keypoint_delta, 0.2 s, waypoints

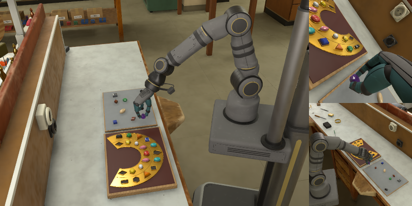R -67 754 999, 0 100 0, -90 0 -44, 8, tips 13 24 105, 13 52 106, 6 38 55. Base. Camera 808, -1 57 82, 100 3 0

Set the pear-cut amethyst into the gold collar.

R500500474494501493505501508t501506499i501494498m500500500 B500500500
